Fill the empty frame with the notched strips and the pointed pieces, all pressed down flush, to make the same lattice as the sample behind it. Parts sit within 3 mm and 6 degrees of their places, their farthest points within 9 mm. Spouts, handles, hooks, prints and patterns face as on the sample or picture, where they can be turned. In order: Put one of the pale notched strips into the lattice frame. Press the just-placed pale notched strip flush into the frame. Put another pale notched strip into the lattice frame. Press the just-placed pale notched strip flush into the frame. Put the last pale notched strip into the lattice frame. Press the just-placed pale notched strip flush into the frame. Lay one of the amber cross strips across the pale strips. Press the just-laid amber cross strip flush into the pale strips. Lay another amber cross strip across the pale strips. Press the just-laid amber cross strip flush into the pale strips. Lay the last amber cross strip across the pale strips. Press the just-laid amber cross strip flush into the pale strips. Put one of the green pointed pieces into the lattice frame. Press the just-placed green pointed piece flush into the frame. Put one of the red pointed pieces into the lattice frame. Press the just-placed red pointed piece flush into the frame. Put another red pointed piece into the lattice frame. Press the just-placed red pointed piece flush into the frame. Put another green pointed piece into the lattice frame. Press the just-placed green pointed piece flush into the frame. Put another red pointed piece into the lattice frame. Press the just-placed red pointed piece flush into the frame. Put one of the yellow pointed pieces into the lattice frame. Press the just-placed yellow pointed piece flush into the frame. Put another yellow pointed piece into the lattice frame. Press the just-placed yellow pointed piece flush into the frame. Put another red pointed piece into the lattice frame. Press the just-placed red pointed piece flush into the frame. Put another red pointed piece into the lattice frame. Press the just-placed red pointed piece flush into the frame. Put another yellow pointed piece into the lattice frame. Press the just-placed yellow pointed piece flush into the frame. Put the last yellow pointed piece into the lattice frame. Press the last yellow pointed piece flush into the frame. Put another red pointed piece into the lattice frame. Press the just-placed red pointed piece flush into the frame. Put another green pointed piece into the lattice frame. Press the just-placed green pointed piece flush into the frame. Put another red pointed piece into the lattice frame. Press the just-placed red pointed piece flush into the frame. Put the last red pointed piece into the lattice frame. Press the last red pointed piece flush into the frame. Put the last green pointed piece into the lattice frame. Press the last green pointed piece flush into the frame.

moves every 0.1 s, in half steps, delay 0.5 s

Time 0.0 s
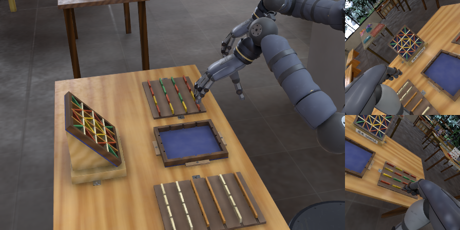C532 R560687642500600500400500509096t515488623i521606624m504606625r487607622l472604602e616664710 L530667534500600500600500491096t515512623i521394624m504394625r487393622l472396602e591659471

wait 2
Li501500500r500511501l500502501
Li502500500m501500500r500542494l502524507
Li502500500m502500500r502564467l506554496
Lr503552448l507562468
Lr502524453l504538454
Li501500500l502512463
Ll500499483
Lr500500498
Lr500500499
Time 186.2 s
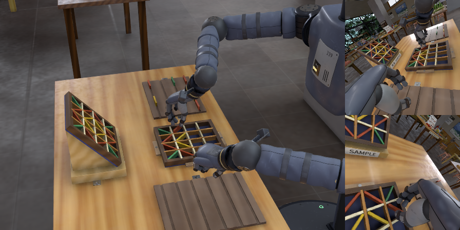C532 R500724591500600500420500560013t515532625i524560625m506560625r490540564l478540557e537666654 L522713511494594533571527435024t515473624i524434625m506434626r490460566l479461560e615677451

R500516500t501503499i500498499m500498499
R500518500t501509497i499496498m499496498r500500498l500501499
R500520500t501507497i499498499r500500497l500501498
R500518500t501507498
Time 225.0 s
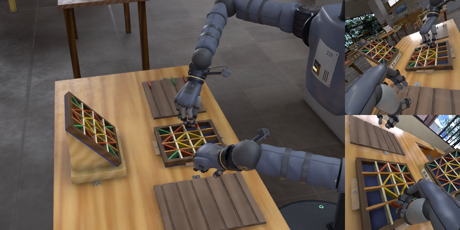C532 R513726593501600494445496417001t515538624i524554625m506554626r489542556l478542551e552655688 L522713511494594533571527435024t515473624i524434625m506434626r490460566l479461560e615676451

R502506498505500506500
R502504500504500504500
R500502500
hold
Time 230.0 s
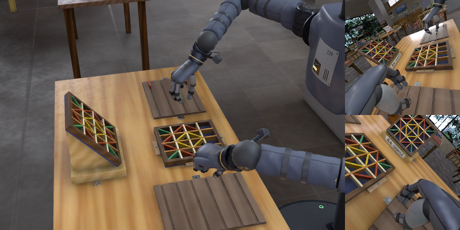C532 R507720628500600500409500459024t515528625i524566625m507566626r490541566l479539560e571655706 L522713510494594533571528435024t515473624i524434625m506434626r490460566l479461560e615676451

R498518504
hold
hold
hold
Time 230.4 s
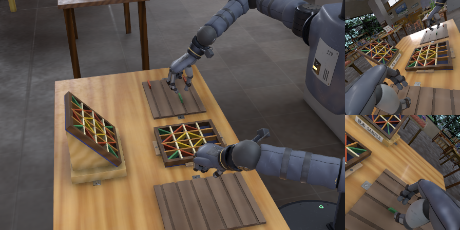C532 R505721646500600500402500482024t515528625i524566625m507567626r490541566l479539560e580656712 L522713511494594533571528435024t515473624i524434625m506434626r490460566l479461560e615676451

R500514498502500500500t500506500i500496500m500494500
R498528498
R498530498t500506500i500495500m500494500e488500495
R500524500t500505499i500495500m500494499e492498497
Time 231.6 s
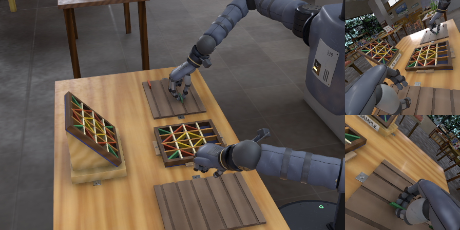C532 R504731648500600500401500486005t515536625i524557625m507556626r490541566l479539560e578657711 L522713510494594533571528435024t515473624i524434625m506434626r490460566l479461560e615676451

R500500502t502520493i498493497m499490496
R500488502t502518493i498492497m499490495r500500497l501500497
R502470498r500500497l501501497
R508454481500494502500
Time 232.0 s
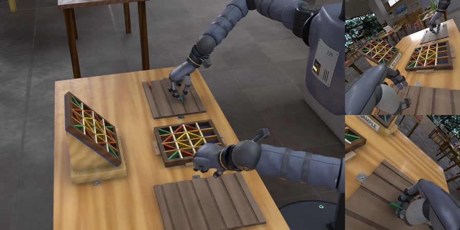C532 R504731648500600500401500486003t515536625i524554626m506555626r490541566l479539560e578657711 L522713510494594533571528435024t515473624i524434625m506434626r490460566l479461560e615676451

R514448459500484502500r500500497l500500498
R520464433500478500500l500500498
R526486412500476500500r500501497l500500498
R526498404500476500500e452492472
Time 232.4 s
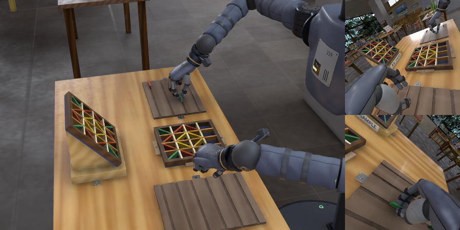C532 R504728648500600500401500486001t515539624i523555625m506554626r490541562l479539556e579656711 L522713511494594533571527435024t515473624i524434625m506434626r490460566l479461560e615676451

R528500404500476500500e447492465
R528498406500476500500t501517494r499501498l500501499e447494463
R528498406498476500500e446498455
R530500406498474500500e446500449
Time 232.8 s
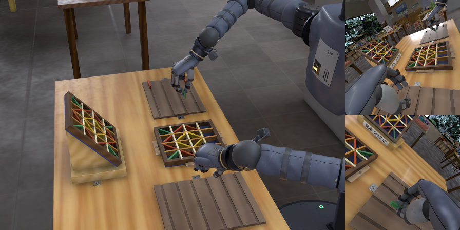C532 R508720637499600500403500474001t515539624i523555625m506554626r490540559l479540553e577655710 L522713511494594533571527435024t515473624i524434625m506434626r490460566l479461560e615676451

R530500406498474500500e447500445
R528498406498476502500r500501499l500501499e447500439
R528498406498476502500e449498437
R528500406500476500500e450500431
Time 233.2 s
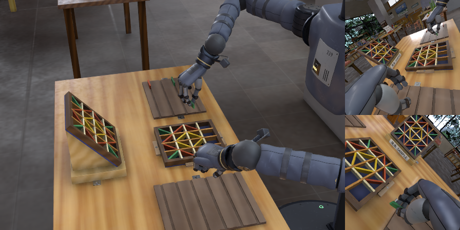C532 R514720616499600500410499456001t515539624i523555625m506554626r490542557l479540552e566654702 L522713510494594533571527435024t515473624i524434625m506434626r490460566l479461560e615676451

R528498406500476500500e454502430
R530500406498474500500e458500424
R528502408498474502500
R526504412498476502500
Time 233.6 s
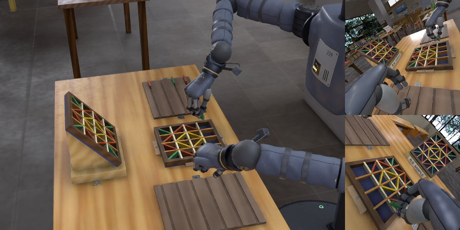C532 R521720595499600499420498440001t515539624i523555625m506554626r490542556l478541551e554654690 L522713510494594533571527435024t515473624i524434625m506434626r490460566l479461560e615676451

R525514424500480500500
R514520453500488500500
R506526482
R500518500
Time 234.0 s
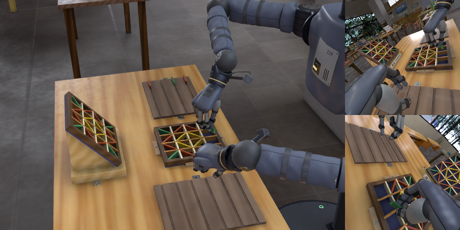C532 R527720571498600499435498424001t515539624i523555625m506554626r490543555l478542551e541654670 L522713510494594533571528435024t515473624i524434625m506434626r490460566l479461560e615675451

R500506504
hold
hold
R502502498501496508500
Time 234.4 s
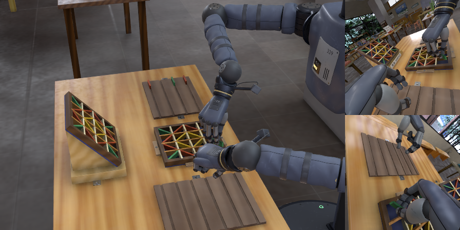C532 R531724560499600499443498418001t515539624i523555625m506554626r490543555l478542551e538657659 L522713510494594533571528435024t515473624i524434625m506434626r490460566l479461560e615675451

R504506498505494516500
R504508500503496512500
R502510500
R502508500t500516494
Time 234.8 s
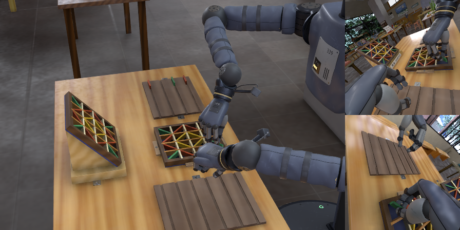C532 R531725560498600499443498418001t515539624i523555625m506554626r490543555l478542551e538658660 L522713510494594533571527435024t515473624i524434625m506434626r490460566l479461560e615675451

R502506498
R500504498498500498500
R498504500497500494500
R498506502495500492500
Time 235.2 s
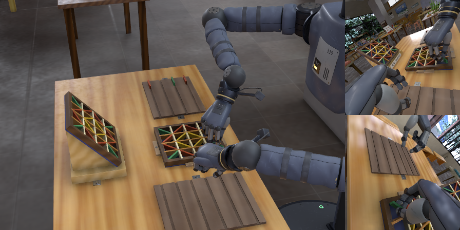C532 R531727560491600500446495416001t515539624i523555625m506554626r490543555l478542551e538659659 L522713510494594533571528435024t515473624i524434625m506434626r490460566l479461560e615675451

R498506502495500494500
R498504502498500496500
hold
R500502500500500500500
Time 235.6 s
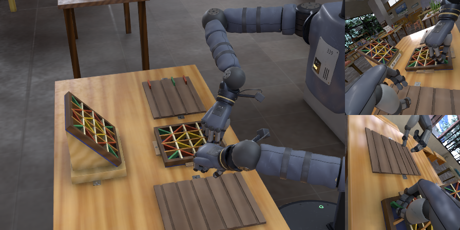C532 R531728560492600499446495416001t514538624i523554625m506554626r490543555l478542551e538660659 L522713510494594533571528435024t515473624i524434625m506434626r490460566l479461560e615675451

hold
Rt500513496i499494498m500493497
R500500500t500504499i500498499m500498499
R500498500t500499500i500501500m500501500
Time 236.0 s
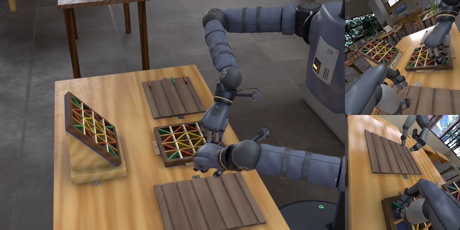C532 R531728560496600497445495416001t514538624i523554625m506554626r490543555l478542551e538661660 L522713510494594533571527435024t515473624i524434625m506434626r490460566l479461560e615675451

Rt500498500i500502500m500502500
R500498500t500497500i500503500m500503500
R500494500t500496500i500504500m500504500
R500488500m500504500r500499504l500498504
R498482502503508494500l500499503
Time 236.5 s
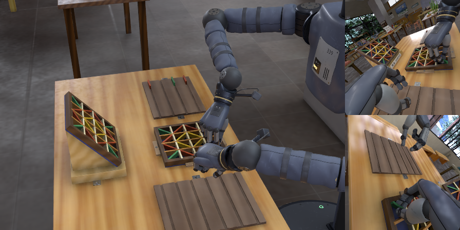C532 R531728560496600497445495416002t514538625i523555625m506555626r490543555l478542551e538661661 L522713510494594533571527435024t515473624i524434625m506434626r490460566l479461560e615675451

R496480502507514491500i500501500r500498507l501498506
R498486500t501500500r500499503
Rl500500503
R500500502m500500499r500500502l500500502
hold
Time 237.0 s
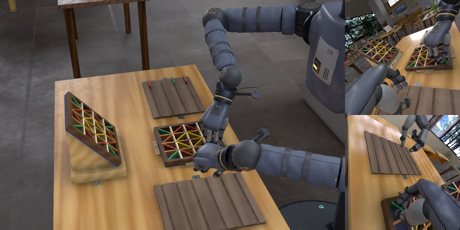C532 R531727560496600497445495416011t514533625i523559625m506559626r490542556l478541551e538660661 L522713510494594533571527435024t515473624i524434625m506434626r490460566l479461560e615675451

Rl501499502
Rr500500502l501500501
R500500500500502500500t500507499i500495500m500496500r500500502l501500501
R500502498
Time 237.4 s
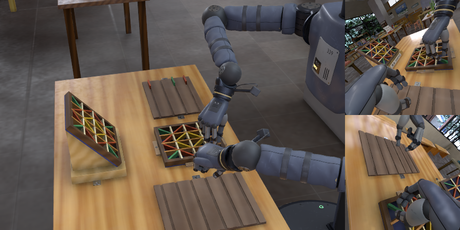C532 R531724560500600500440500420013t515533625i523560625m506560626r490541562l478540557e538658659 L522713510494594533571528435024t515473624i524434625m506434626r490460566l479461560e615675451

R500504498t500506500i500495500m500496500
R500504500t500504500i500494500m500495500
R500508500t500503500
R500512500t500504500m500495500
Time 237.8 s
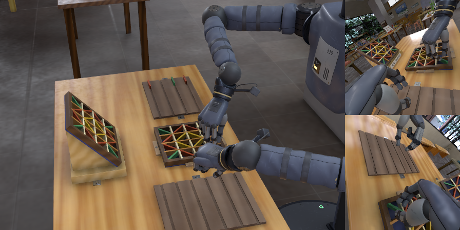C532 R530724561500600500440500420011t515534625i523559625m506560625r490541565l479539559e538658659 L522713510494594533571528435024t515473624i524434625m506434626r490460566l479461560e615675451

R500516500t500504499i500497499m500499499
R500520502t501508497i499496498m500498498r500500499l500500499e500508496
R500522502t501508497i499495498m500497498r500500498l500500498e500508496
R500520500e500510498
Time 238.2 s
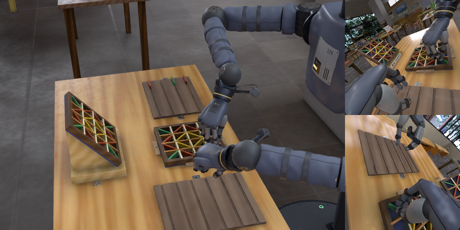C532 R531725560500600500440500420000t515540624i524553626m506554625r490541565l479539559e538658659 L522713510494594533571527435024t515473624i524434625m506434626r490460566l479461560e615675451

R500516500r500500498l500500498e500510498
Re500508500
hold
hold
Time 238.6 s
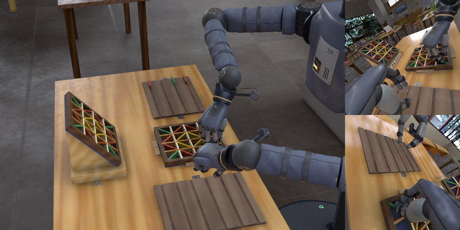C532 R531728560500600500440500420000t515542624i524551625m506553624r490541565l479539559e538660659 L522713510494594533571528435024t515473624i524434625m506434626r490460566l479461560e615675451

hold
R500508502t501505499i499497499m500499500
R500498500500502500500t500497500i500505501m500505501r500500501l501500501
R500484500t500488501i501512501m500512501r500500502l500500502
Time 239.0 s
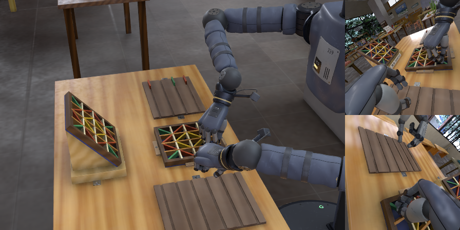C532 R530729560500600499440499420000t515542624i524551625m506552624r490540563l478539557e538661658 L522713511494594533571528435024t515473624i524434625m506434626r490460566l479461560e615675451

R499470506500504500500t500485500i500513499
R495462534500508500500i500511499m500510500r500500502l500500502
R490464565500514500500r500500502e519474564
R486478591500518500500e529476583
R483494603500518500500
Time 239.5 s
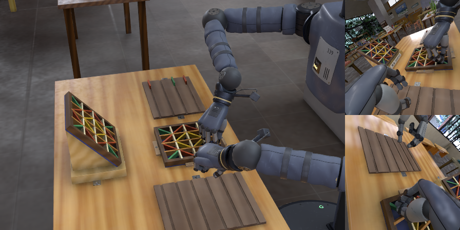C532 R530728560500600499439499421000t515541624i524553626m506554625r490540563l479539557e538660659 L522713510494594533571527435024t515473624i524434625m506434626r490460566l479461560e615675451

R483500605500518498500
R485500605500518498500
R485500605502518500500e561496584
R485500605502518500500e566494578
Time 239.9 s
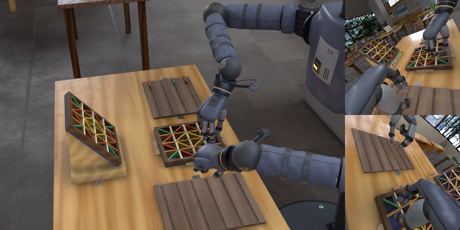C532 R529721567500600499434499425023t515528624i524565625m506566625r490540565l478539559e540656666 L522713510494594533571528435024t515473624i524434625m506434626r490460566l479461560e615675451

R483500603500518500500e570496572
R485500603500518500500e576498569
R485500605502518498500e577500561
R483500605502518498500e580502555
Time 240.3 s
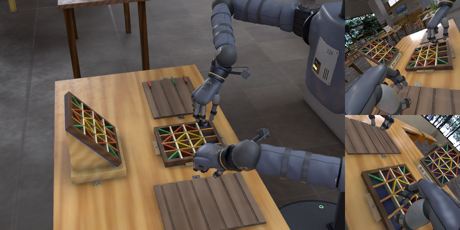C532 R525720591500600499424499435024t515527624i524566625m506567625r490540566l478539560e551655687 L522713510494594533571528435024t515473624i524434625m506434626r490460566l479461560e615675451

R483500605500518500500e580502547
R483498605500518500500
R483498605502518500500
R483498603502518500500
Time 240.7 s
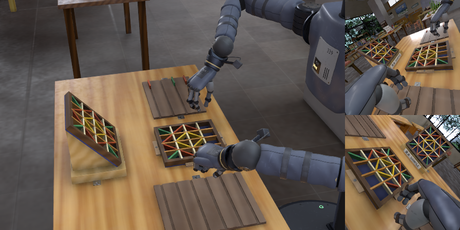C532 R522720614499600499416499446024t515527624i524566625m506567625r490540566l479539560e567654703 L522713510494594533571528435024t515473624i524434625m506434626r490460566l479461560e615675451

R485500603500518500500
R485500605500518500500
R483500605502518500500
R483500605502518500500e542506506
